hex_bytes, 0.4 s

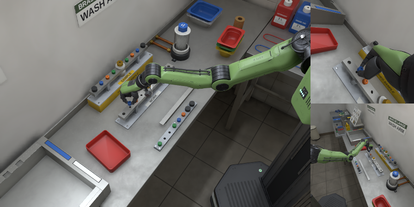R -103 1080 860, 0 100 0, -98 0 20, 5, tips 15 33 124, 15 62 125, 7 45 62, -10 43 56. Base. Camera 1183, 1 79 62, 100 -1 0

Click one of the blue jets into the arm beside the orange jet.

7FF803834800800800FFF800800800800800800800800800800800800800800800
